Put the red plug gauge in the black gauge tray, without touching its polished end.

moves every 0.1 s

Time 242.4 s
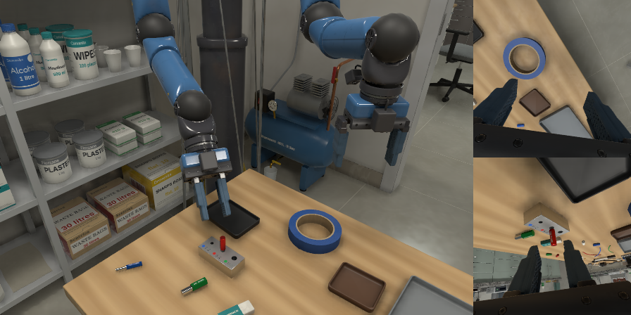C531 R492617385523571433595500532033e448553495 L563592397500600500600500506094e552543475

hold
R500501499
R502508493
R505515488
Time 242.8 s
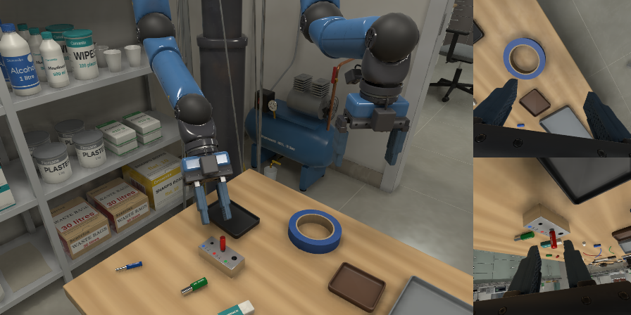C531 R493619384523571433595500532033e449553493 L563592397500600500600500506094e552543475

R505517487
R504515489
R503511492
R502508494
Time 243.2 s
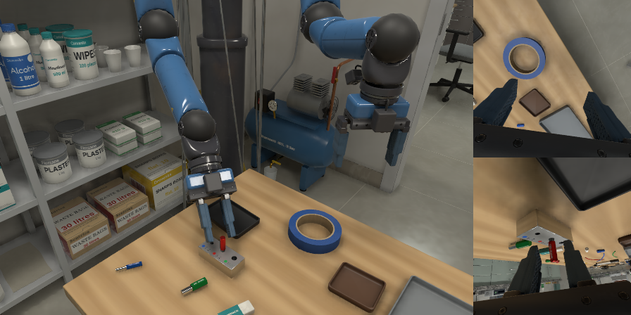C531 R495626378523571433595500532033e452549485 L563592397500600500600500506094e552543475

R501505497
R501503498
hold
hold
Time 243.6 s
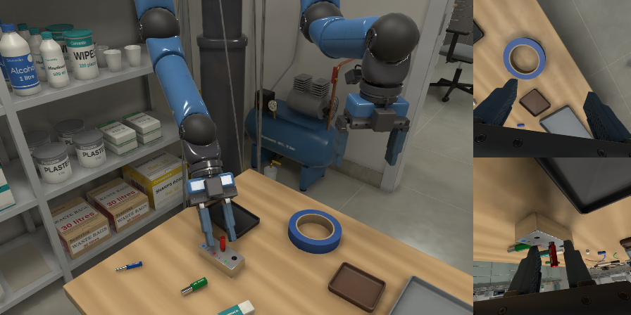C531 R495627378523571433595500532033e454548482 L563592397500600500600500506094e552543475

hold
R500500500500500500466
hold
hold
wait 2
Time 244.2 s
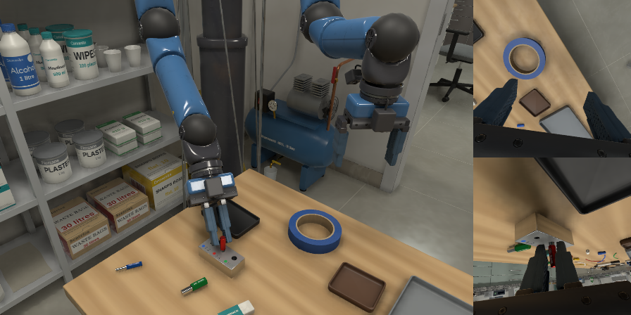C531 R495627378523571433595500532009e454548482 L563592397500600500600500506094e552543475

hold
hold
hold
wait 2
R500496500
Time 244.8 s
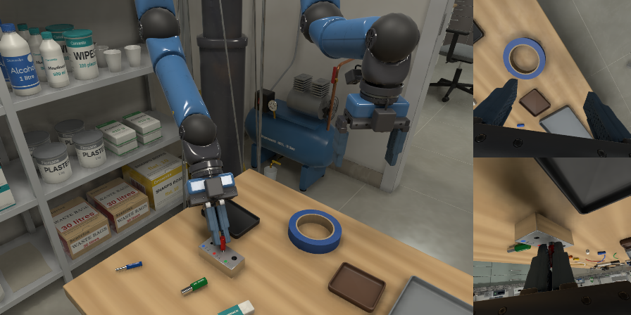C531 R495627378523571433595500532009e454548482 L563592397500600500600500506094e552543475

R500492500
R499489500
R499486500
R500485501
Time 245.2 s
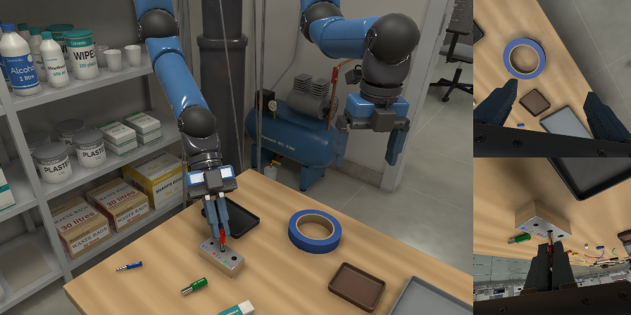C531 R495622378523571433595500532009e452549484 L563592397500600500600500506094e552543475

R500486501
R500492500
hold
hold
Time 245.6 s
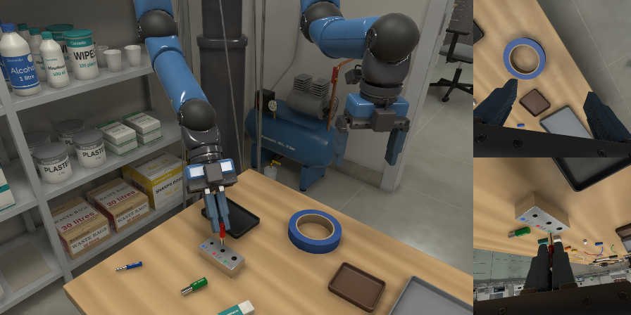C531 R495619378523571433595500532009e452550486 L563592397500600500600500506094e552543475

R501499503503503497500
R501498506505506495500
R502498509508508492500
R502498511510510490500
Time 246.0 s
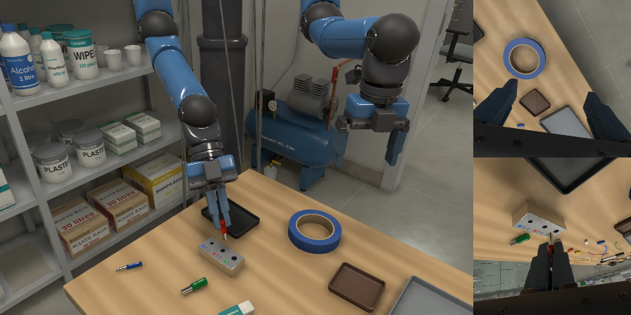C531 R496619381523575438597488522009e451550487 L563592397500600500600500506094e552543475

R502498511511511490500
R503498512511511490500
R503498512511511490500
R502499512511511490500
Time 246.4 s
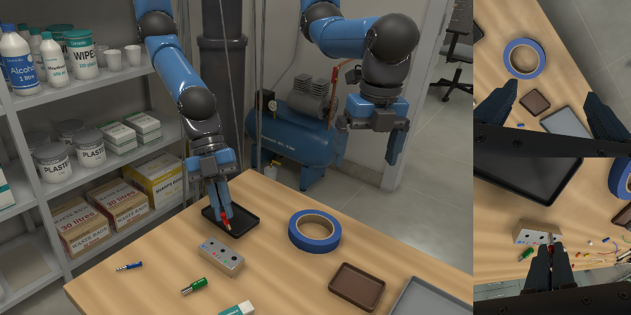C531 R497618386525581447596471502009e451551488 L563592397500600500600500506094e552543475

R502499512511511490500
R502499512511511490500
R502499512511512490500
R503499512512511490500
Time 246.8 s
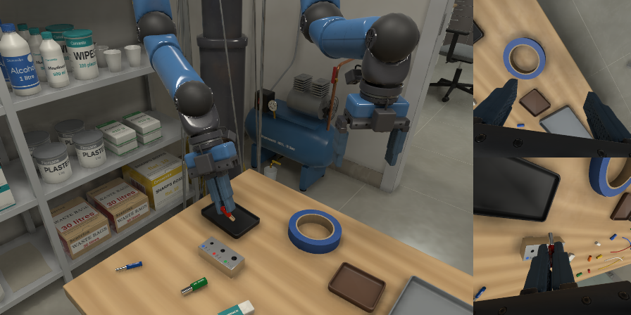C531 R497618391529585456589459479009e450551489 L563592397500600500600500506094e552543475

R503500512512511490500
R502500511511511490500
R502500511511511491500
R502500511512511491500
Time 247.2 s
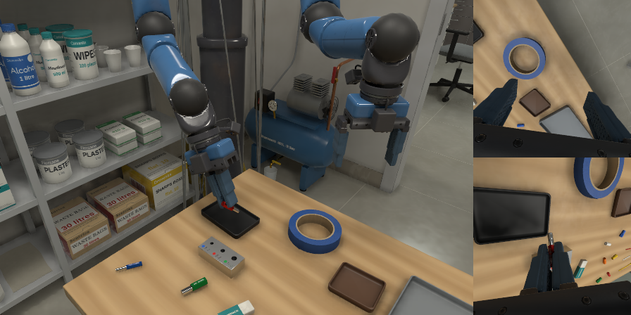C531 R499618396535587467577452457009e449551489 L563592397500600500600500506094e552543475

R502501511512511491500
R502501510512511491500
R502502510512511491500
R501502509512511491500
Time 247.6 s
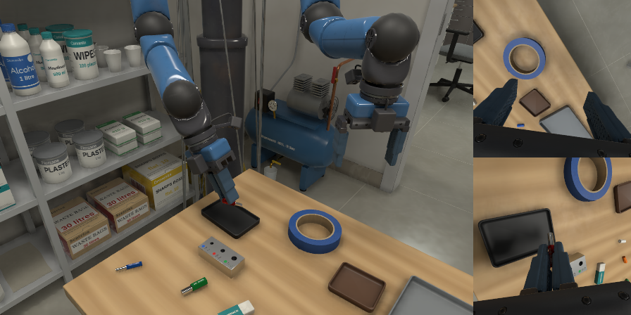C531 R499619401543587476561453436009e448551489 L563592397500600500600500506094e552543475

R501503509512511491500
R501503508512511491500
R501503507513511491500
R501504507513511491500
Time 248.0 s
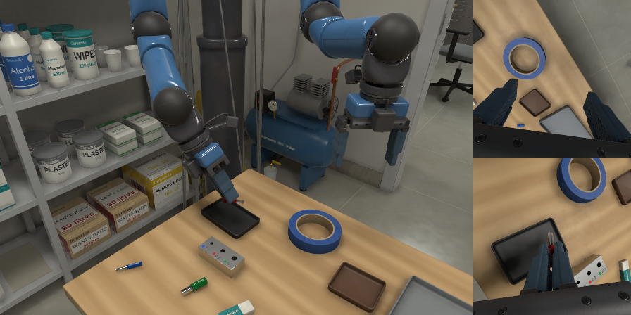C531 R500620404551585485542460418009e447551487 L563592397500600500600500506094e552543475

R501505507512511492500
R500505506512511492500
R500505505512511492500
R500506504513511492500
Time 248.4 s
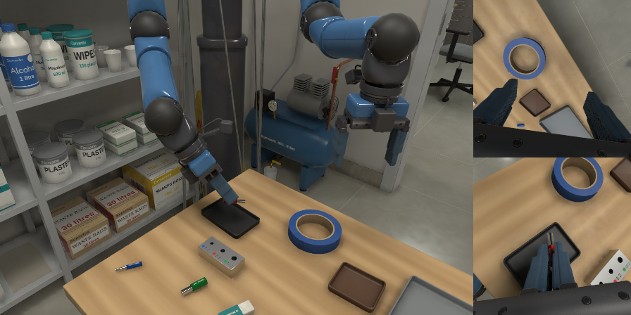C531 R500623407559580492523473406009e446550486 L563592397500600500600500506094e552543475

R500507503513512492500
R500507502513512492500
R500508502512511492500
R499507500512511493500
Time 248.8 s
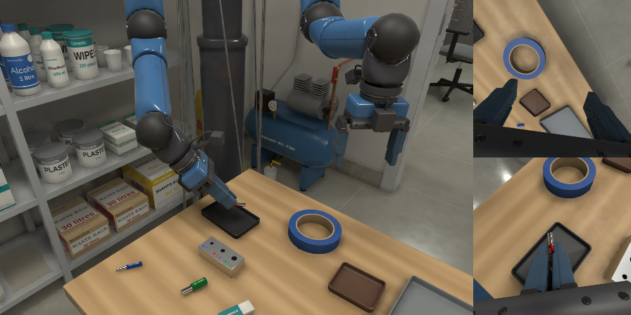C531 R500626407567574496503491400009e446549481 L563592397500600500600500506094e552543475

R499506500510509495500
R500505500507506496500
hold
hold
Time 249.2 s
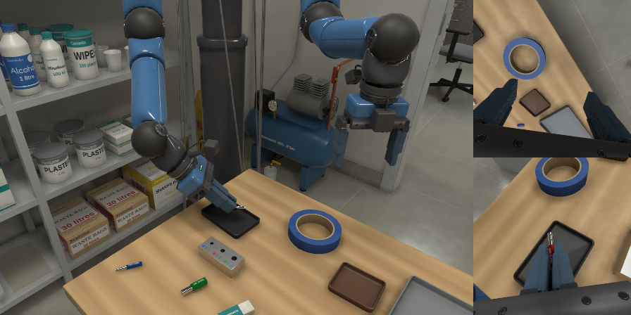C531 R500628407571571497495500400009e446547478 L563592397500600500600500506094e552543475

hold
R498505501
R497511501
R498511500
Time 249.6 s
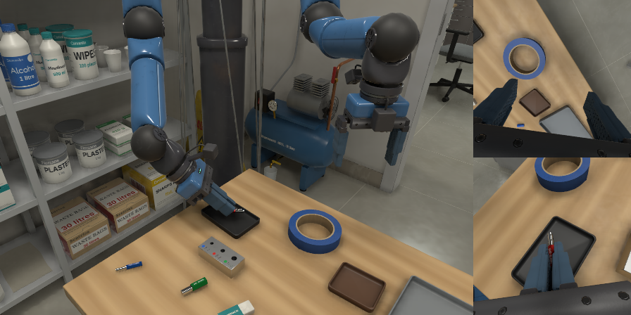C531 R499631407571571497496500400009e446546476 L563592397500600500600500506094e552543475

R499508500
R499506501
R500504500
L500499501
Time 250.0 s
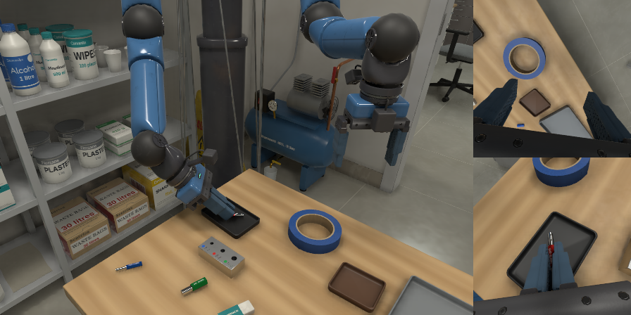C531 R499633407571571497495500400009e446545473 L563592397500600500600500506094e552543475

hold
hold
R500500501500500500514
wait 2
R500499500
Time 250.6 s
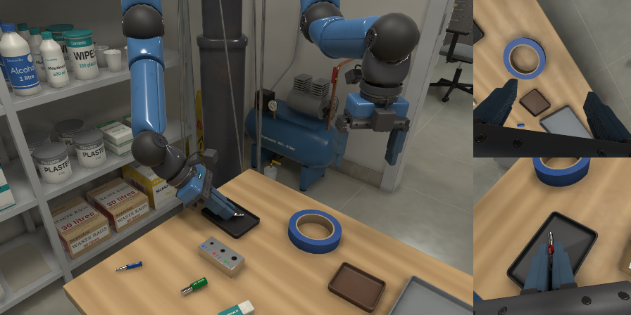C531 R499633407571571497495500400011e446545473 L563592397500600500600500506094e552543475

hold
hold
R500499500
R498493500
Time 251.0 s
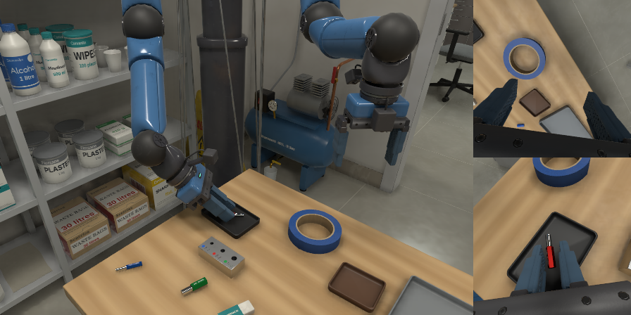C531 R499633407571571497495500400023e446545473 L563592397500600500600500506094e552543475

R496486501500500500522
R491476501
R485468501500500500540
R480464501500500500537
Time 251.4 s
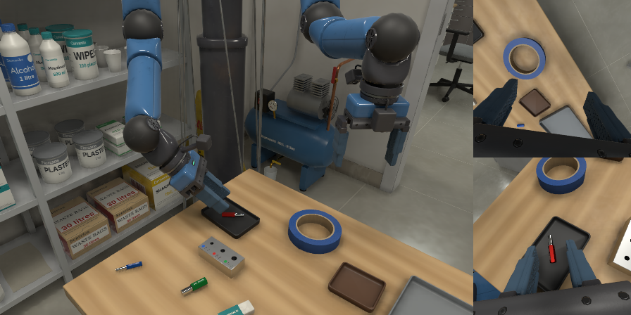C531 R495623407570571496495500400047e443549482 L563592397500600500600500506094e552543475

R479465502
R482471501
R487479501
R493488500
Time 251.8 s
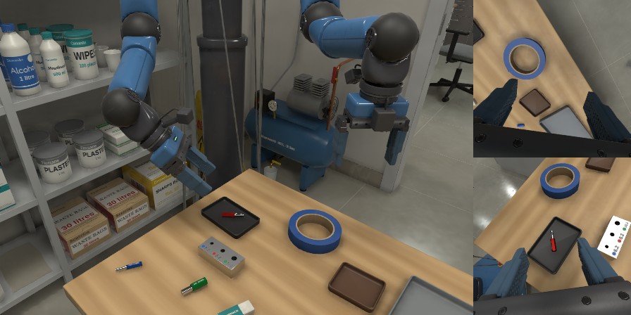C531 R487610408570571496495499400069e440552488 L563591397500600500600500506094e552543475

hold
hold
hold
hold
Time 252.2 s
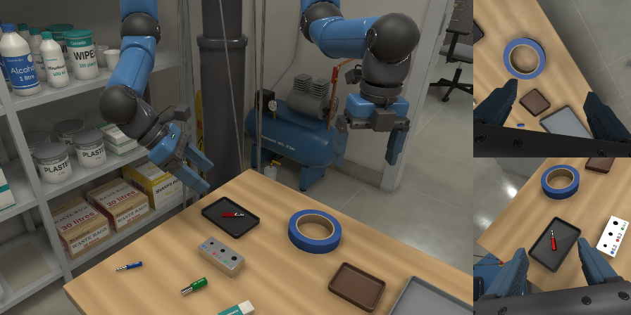C531 R486610408570571497495500400069e440552488 L563592397500600500600500506094e552543475

hold
hold
hold
hold
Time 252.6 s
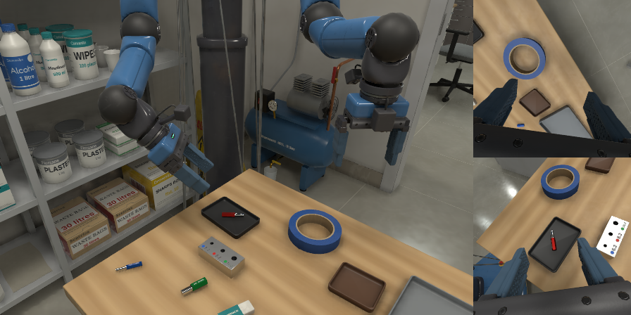C531 R486610408570571497495500400069e440552488 L563592397500600500600500506094e552543475

done
